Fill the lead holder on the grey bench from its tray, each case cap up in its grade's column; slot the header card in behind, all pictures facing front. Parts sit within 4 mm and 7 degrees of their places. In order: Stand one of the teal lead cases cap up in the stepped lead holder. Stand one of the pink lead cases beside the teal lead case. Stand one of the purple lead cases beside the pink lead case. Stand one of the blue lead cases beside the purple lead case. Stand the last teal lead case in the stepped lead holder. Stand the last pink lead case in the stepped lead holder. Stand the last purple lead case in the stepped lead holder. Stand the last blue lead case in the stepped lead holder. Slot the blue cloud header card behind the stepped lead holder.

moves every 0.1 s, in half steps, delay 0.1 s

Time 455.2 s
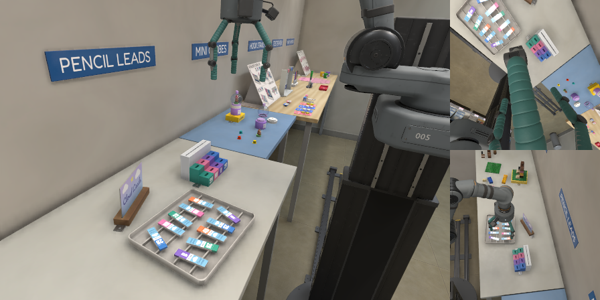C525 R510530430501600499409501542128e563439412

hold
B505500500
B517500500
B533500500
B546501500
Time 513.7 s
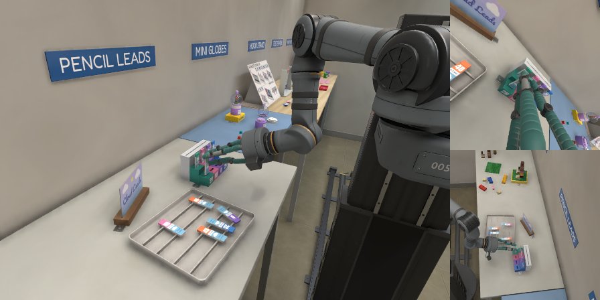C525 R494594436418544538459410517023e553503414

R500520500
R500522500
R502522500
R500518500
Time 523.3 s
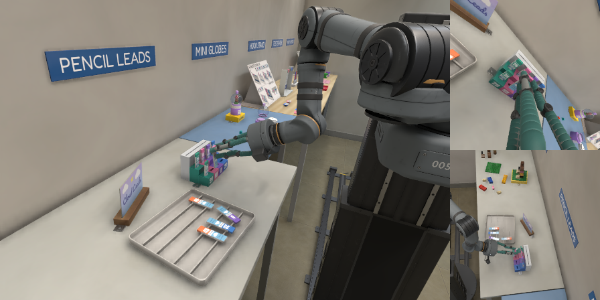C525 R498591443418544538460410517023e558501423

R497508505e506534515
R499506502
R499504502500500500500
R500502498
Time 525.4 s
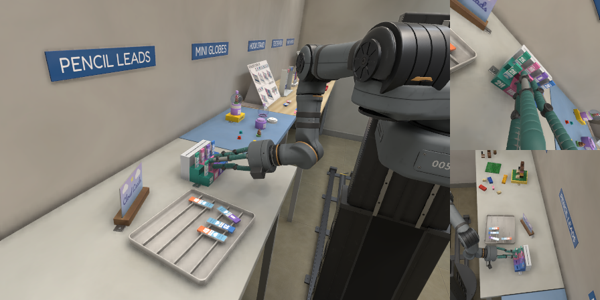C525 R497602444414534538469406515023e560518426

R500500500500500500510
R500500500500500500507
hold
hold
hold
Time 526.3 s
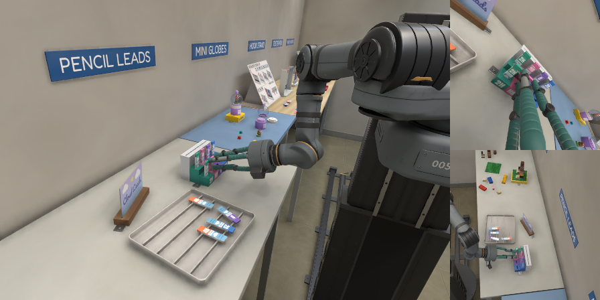C525 R497602444414534538469406515030e560518426

R507492496500502500500
R514484490498504499500
R511482479487516497500
R507482469475530498500
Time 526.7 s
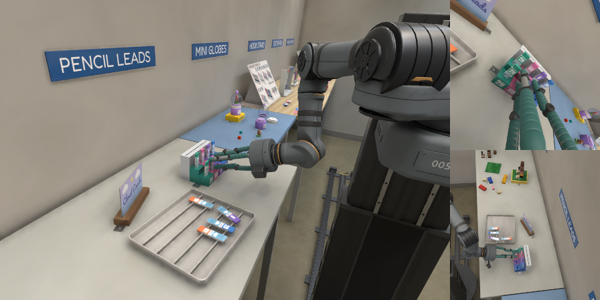C525 R498601444414535539469406516030e561516426

R499488463463540501500
R495496464458546506500
R496500466457550510500
R498502466456552513500
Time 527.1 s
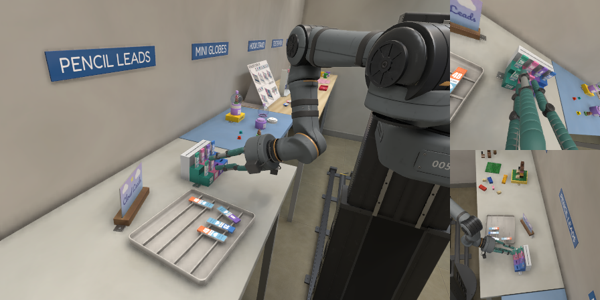C525 R500597437425545549475413542030e549507416

R499502463457554517500
R501504461458558521500
R503504460459558524500
R503504460461558526500
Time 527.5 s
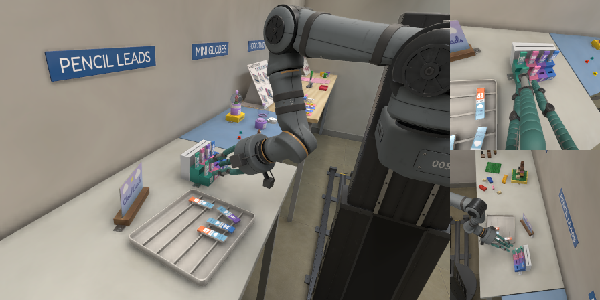C525 R500598428443557559511434574030e533499397

R505504460461558526500
R507504459462558528500
R508504457463558527500
R510504456464560529500
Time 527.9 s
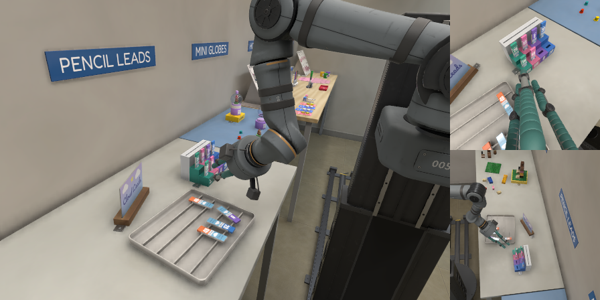C525 R501599419458565563556464575030e525492380

R512504458464560529500
R514504457464558529500
R516504457466558529500
R518506456466558529500
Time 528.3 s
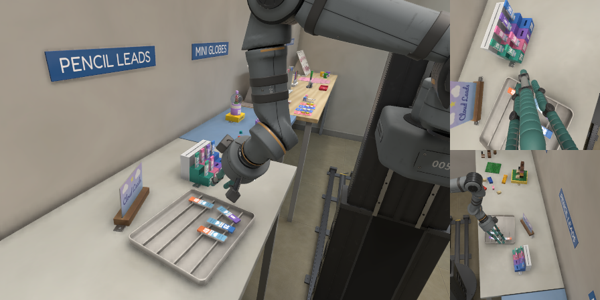C525 R504600410470574560588497547030e523486368

R518506456465558527500
R518506456463558527500
R522506456463558527500
R524508455463558525500
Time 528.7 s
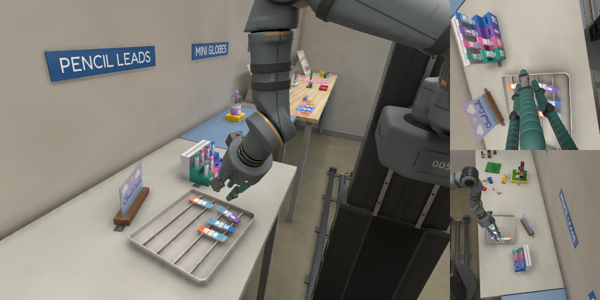C525 R508601400479583551597524501030e525480362

R524508455463556525500
R525510457463552525500e534488512
R522512464466544523500
R518516473471536517500
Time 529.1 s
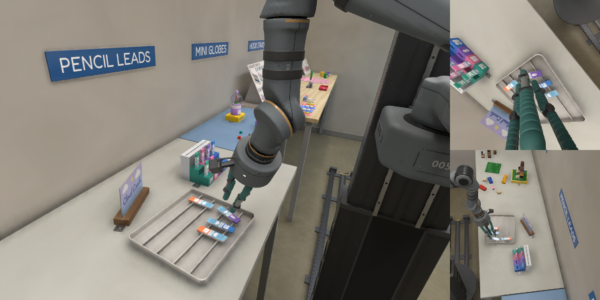C525 R512602391480591537584535459030e532476362

R512516481481524513500
R507514488487514507500
R501510496493506504500
R498506500
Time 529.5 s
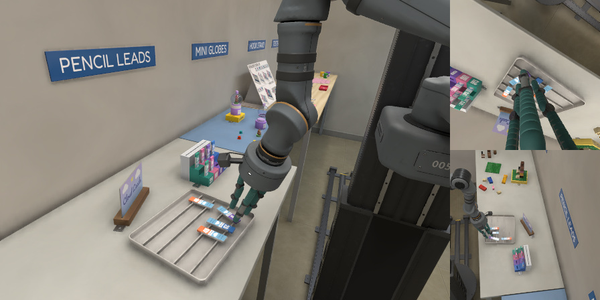C525 R516606385477594525567534434030e537477365

hold
R500502500500500500500
hold
hold
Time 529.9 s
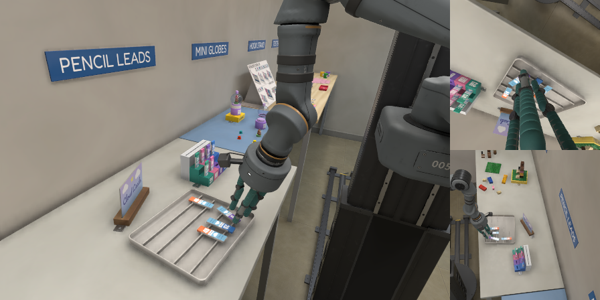C525 R516607386476594524566534433030e537478366

hold
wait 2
R490494511
R480490521500502500500
R477496524
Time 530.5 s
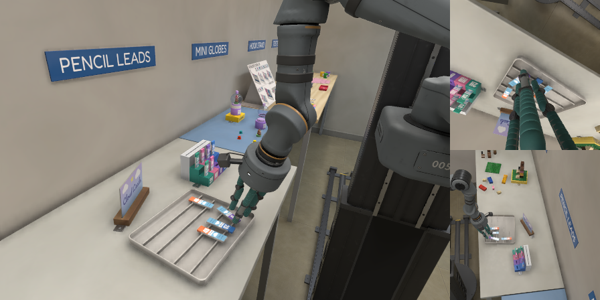C525 R515606386476594524566534433030e537478366

R479504524500502500500
R485512516
R492518508
R495520505
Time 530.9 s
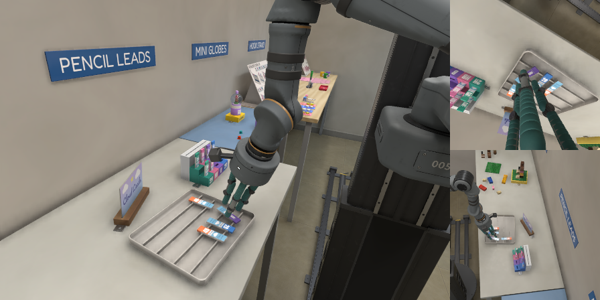C525 R511607391477594524565534432030e535479368

R495518505500500500500
R497514503
R499508502
R503504505
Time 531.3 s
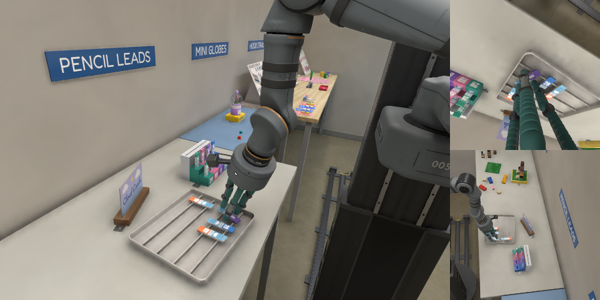C525 R510611392477594524565533432030e533482370

R509502510
R508500508
R504498501500498500500
R499492494500482500500
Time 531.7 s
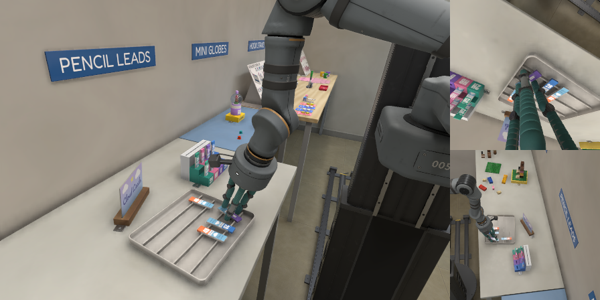C525 R511611393477594524565534432030e534483371

R500484490500468500500
R509482487500474500500
R519484485
R522490482
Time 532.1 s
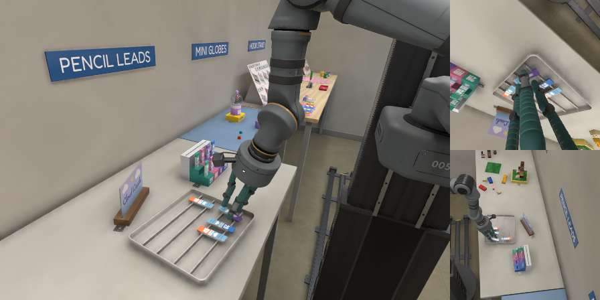C525 R511609392473594521574534442030e537480373

R521494485
R514498488
R507500496
hold
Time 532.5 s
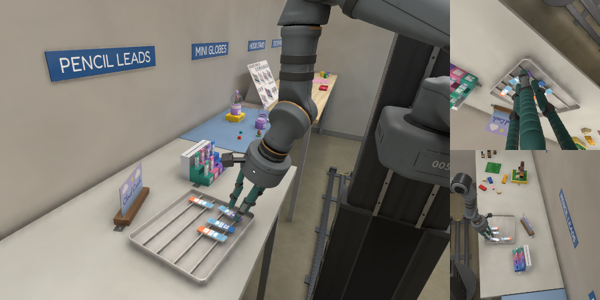C525 R516607388473594520576534444030e539478371

hold
hold
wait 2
R500502498498512500500
R501504496498524500500
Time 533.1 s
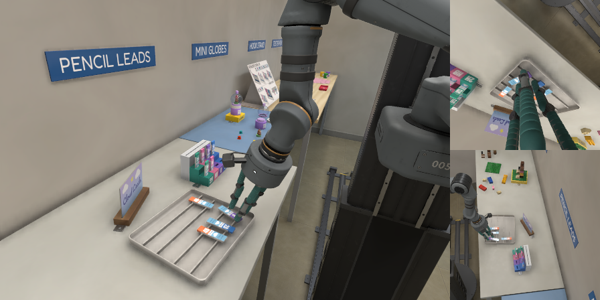C525 R516607388473594520575534444030e539478371

R499506496500518498500
R498506500
R497510503
R497514505
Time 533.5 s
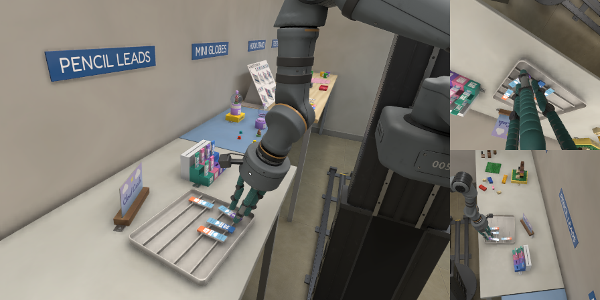C525 R516608388476595522569533435030e537479369

R497514503
R497510503
R499504502
R500502500
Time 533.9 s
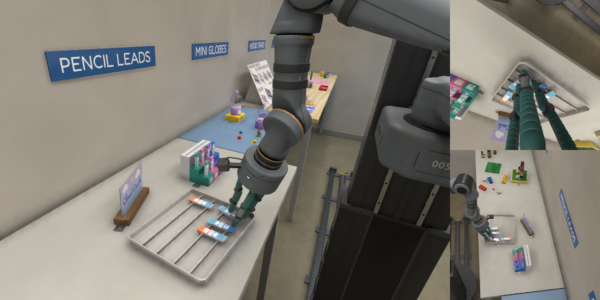C525 R515611388476595522569532435030e536482370

hold
hold
R500500500500500500489
R502500500
hold
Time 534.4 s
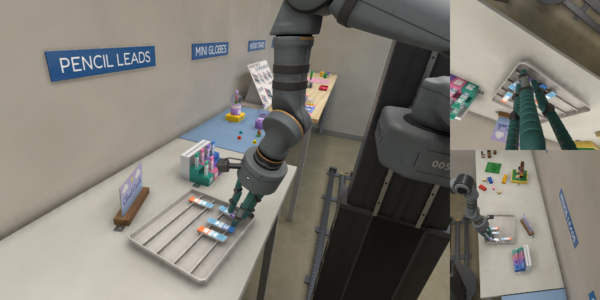C525 R515611389476595522569533435028e536482370

hold
hold
hold
R499494506502500500505
R498486517505500497500
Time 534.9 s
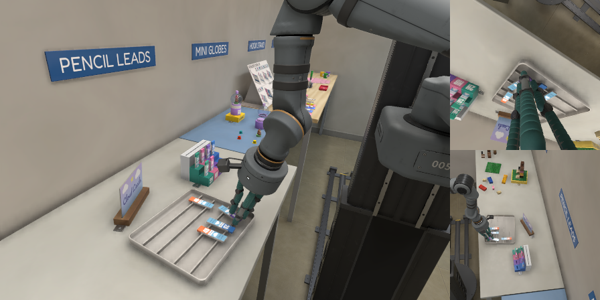C525 R516611388476595522569533435023e536482370

R495478540512494491500
R491474564521488487500
R491476574528472481500
R491478574532454478500
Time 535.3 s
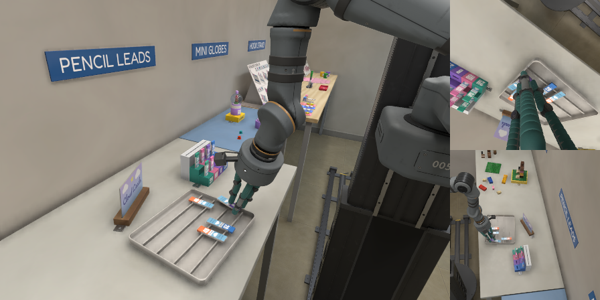C525 R515607397480593530573534441023e535479371

R492482568531442476500
R492484562529438476500
R493484555529436474500
R492486551528436473500
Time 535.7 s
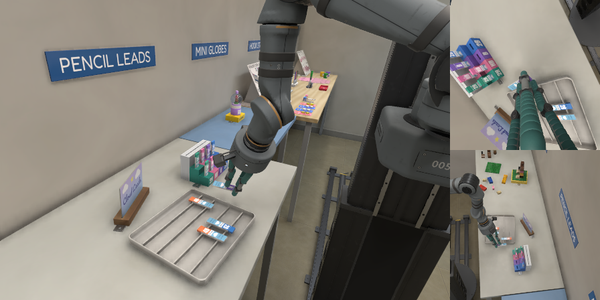C525 R513603412481588543594528483023e531479377

R493486549528436473500
R493486547528436473500
R494486545528436473500
R494488543528438473500
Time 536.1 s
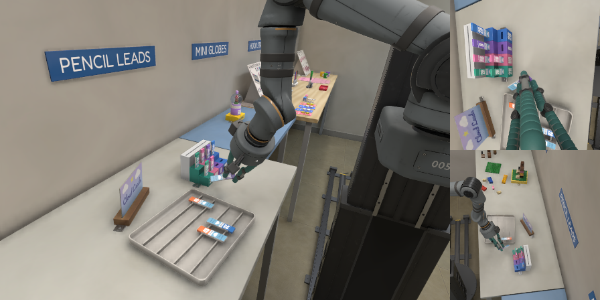C525 R511600423476583550594507534023e532479383

R493488541528438473500
R493488539528438473500
R494488536530438472500
R494488536532438472500
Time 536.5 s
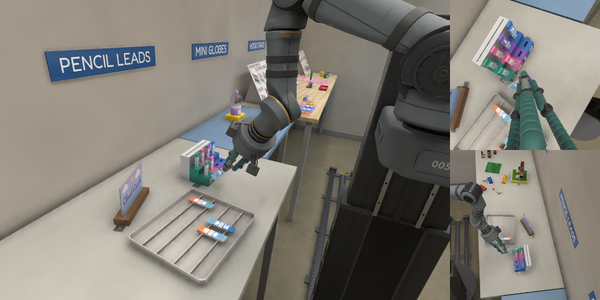C525 R510597431469578554571481568023e535480391

R494488534533440474500
R492488533533440475500
R494488532535440475500
R494488532537440476500e533512550
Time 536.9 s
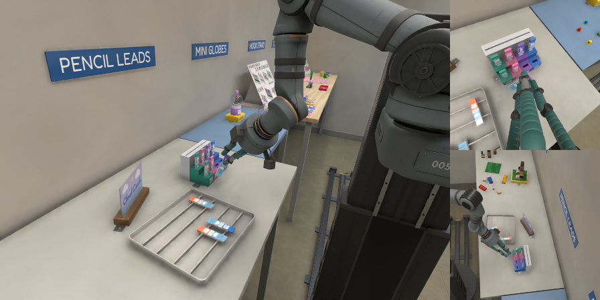C525 R508594439457572555521449583023e540482399

R493488531540440478500
R493488529540442480500
R492488527543442481500
R492486527546442485500
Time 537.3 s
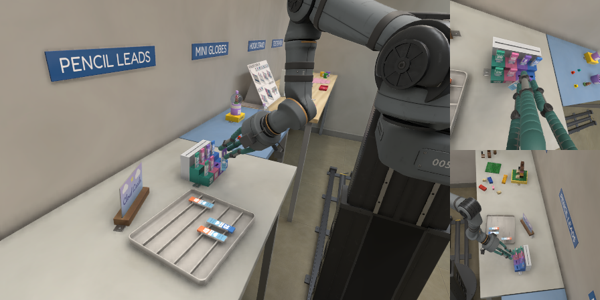C525 R506592445446565553481429568023e547485409

R490488525548444493500
R489490523544450502500
R487496515529464518500
R488502509510478531500
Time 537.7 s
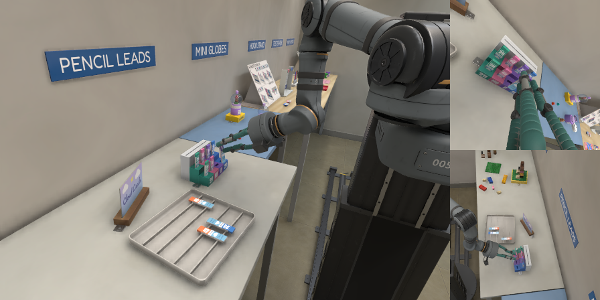C525 R504589452427551546453414521023e558493418

R492510502498490527500
R496516499494496518500
R497514497
R500508498499500502500
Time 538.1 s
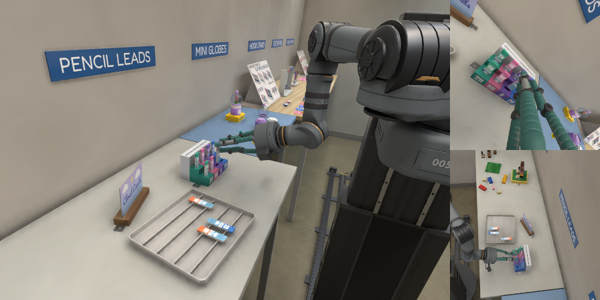C525 R502591453415535539468406513023e565506425

hold
hold
hold
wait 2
R498506500
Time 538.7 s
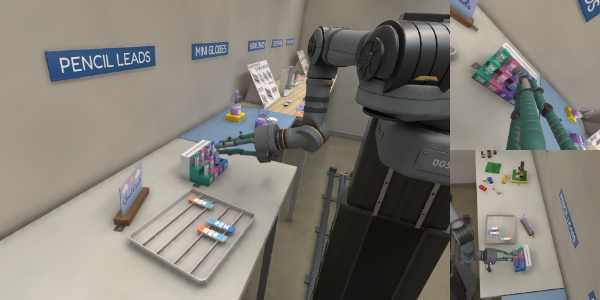C525 R502592453414534539469406514023e566508425

R499512502
R499512502
R500512502e500514508
R502514500e503514512
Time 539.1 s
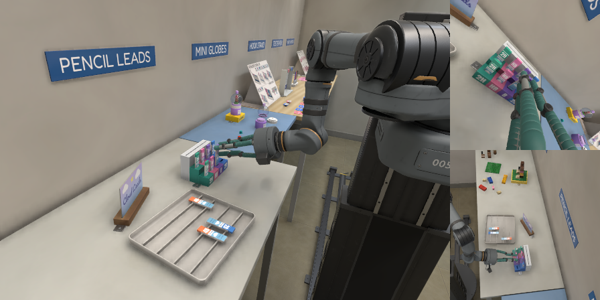C525 R502594453414534539469406514023e565510425

R500518500
R500522500
R500522500
R500518500
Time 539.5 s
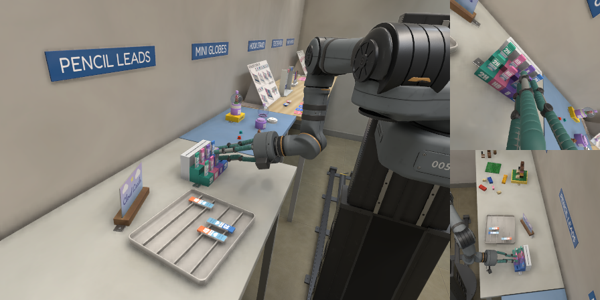C525 R502598453414534539469406514023e566514427

R500512500
hold
R500502500
hold
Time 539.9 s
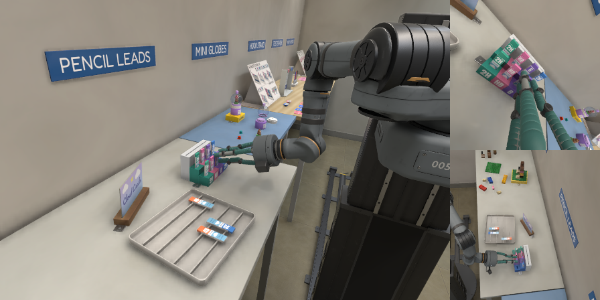C525 R502601453414534539469406514023e565516427

hold
R500500500500500500510
R500500500500500500507
hold
hold
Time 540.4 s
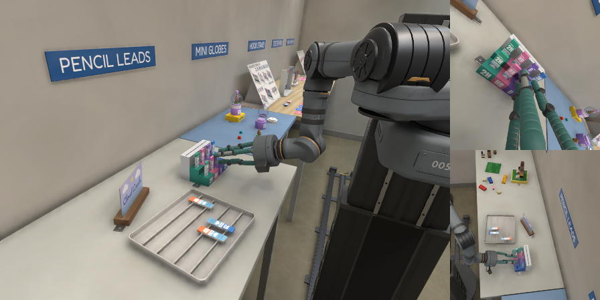C525 R502601453414534539469406514030e565516427

hold
hold
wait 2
R507494494
R511486487501502496500
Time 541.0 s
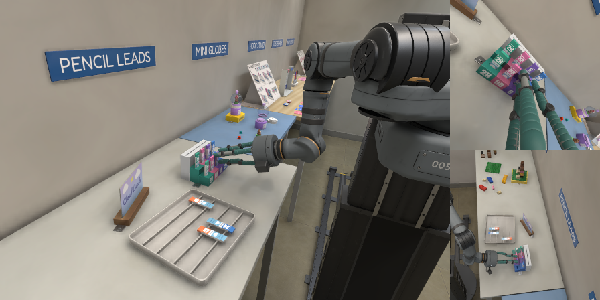C525 R502601453414534539469406514030e565516427

R508480473493508489500
R500480459482516486500
R493486446470528487500
R488494441458538490500
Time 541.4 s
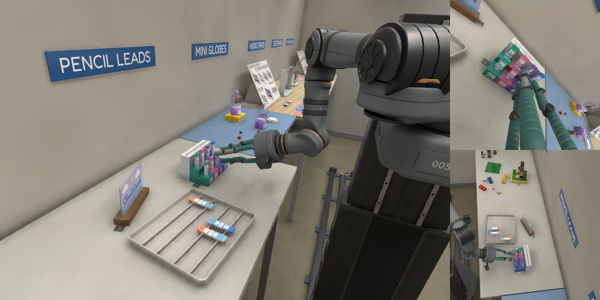C525 R503597447419542542464409522030e563507423

R485500440453546495500
R486502442453552501500
R490504443454556507500
R493504444455558511500
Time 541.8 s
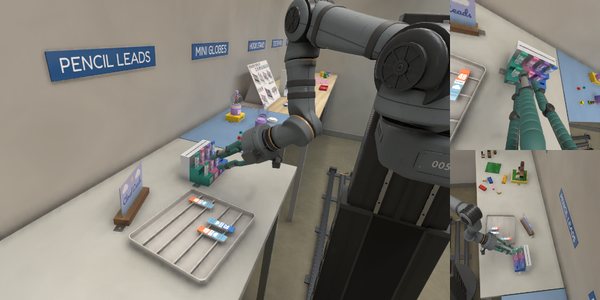C525 R501596435437560548474425560030e544493408

R493506444458560514500
R495506446461560518500
R497506445462560520500
R501506446462562522500
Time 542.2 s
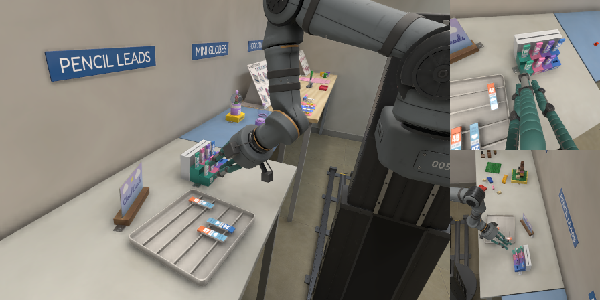C525 R500597423452571552514447584030e531486390

R504506448464562523500
R506508447467560525500
R506508449467560526500
R508508449467560526500
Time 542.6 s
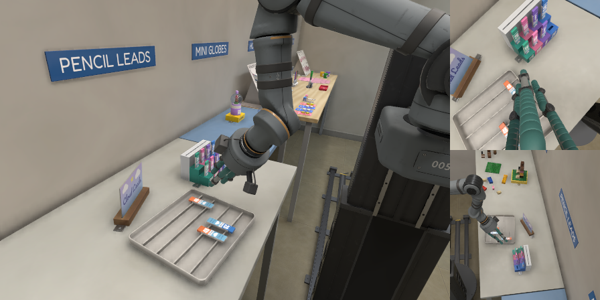C525 R501599411463578551559477577030e526482375

R510506448467558526500
R512506450465558527500
R517508451465558527500
R517508451465556527500
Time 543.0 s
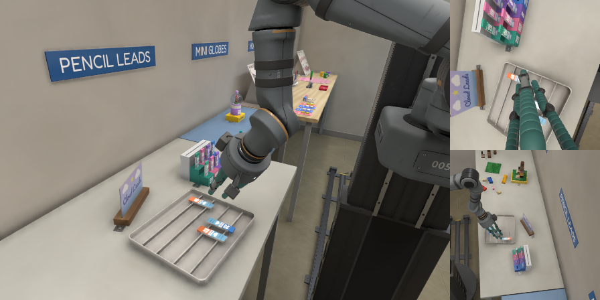C525 R503600399469583546589508545030e526480365

R517510451465554527500
R519510452465554527500
R521510452465550525500
R522512454463546525500e524500505
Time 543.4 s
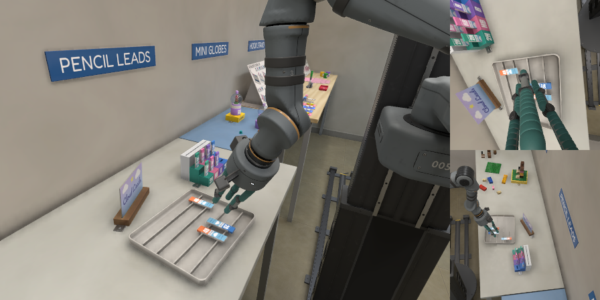C525 R507602389469588537594533500030e531478361

R521514458464540523500e520506514
R520514462469532518500
R514514472479520513500
R508514482486508510500
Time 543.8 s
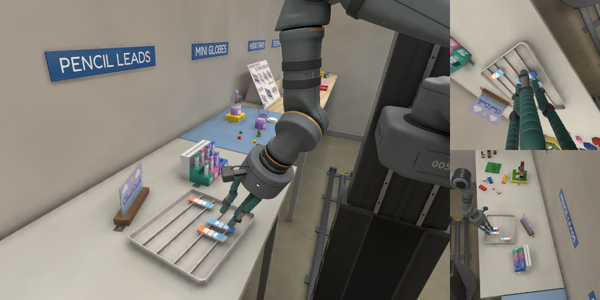C525 R511604380465590526584543466030e536479363

R502510493493502504500
R500506498496500501500
R498504500
hold
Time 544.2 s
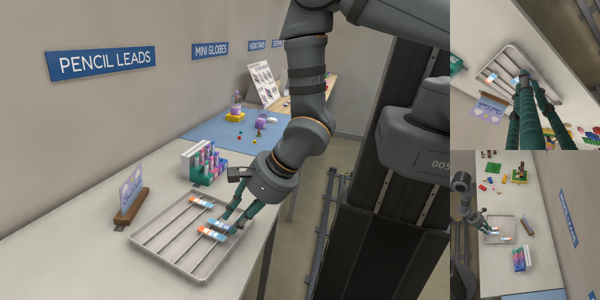C525 R512607377461590520579543457030e537482365

hold
hold
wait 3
R497504505
R494510508
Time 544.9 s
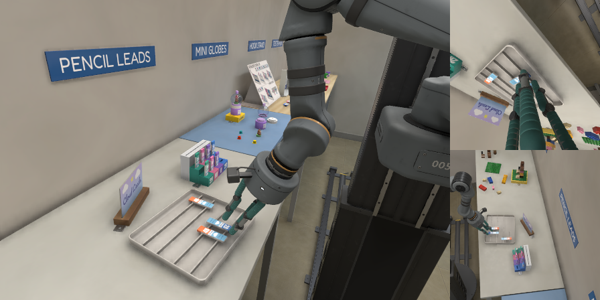C525 R512607377461590520579543457030e537482366

R492514508
R493516504502500500500
R495514503
R496510501
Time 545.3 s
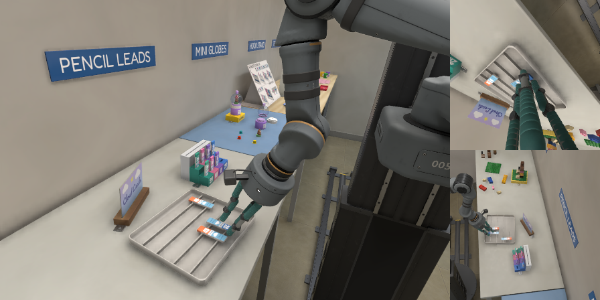C525 R511610379461590520579544457030e536485367

hold
hold
hold
R501500498500500500489
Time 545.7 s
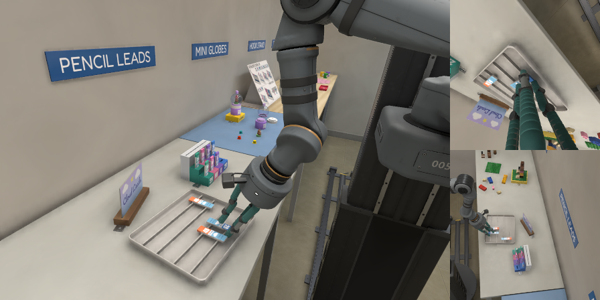C525 R510611379462590521579544457030e535486367

hold
hold
R500502500
hold
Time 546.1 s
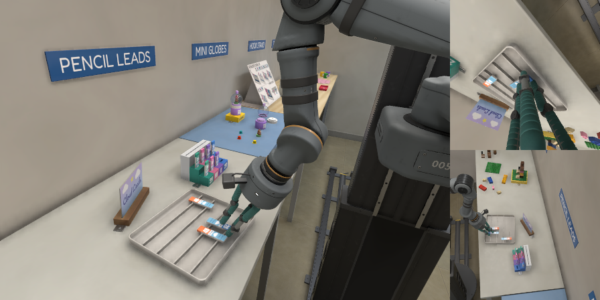C525 R510611378462590521579544457023e535486366

R500500500
R501492506501500498505
R501482514504496493500
R502474533511484485500
R502472551520470479500
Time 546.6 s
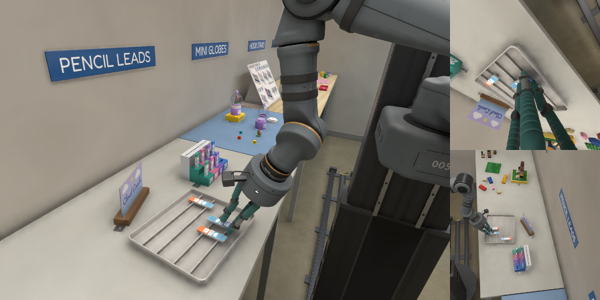C525 R511610380463590522581543459023e535484366

R502474559524462473500
R502476559526458473500
R502478559524454473500
R501480562524450473500
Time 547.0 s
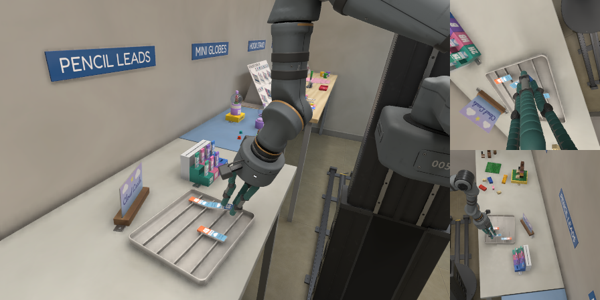C525 R511604392473592528594531488023e534477369

R501480564524446473500
R501480564526442473500
R501482564526440473500
R500480566524438473500
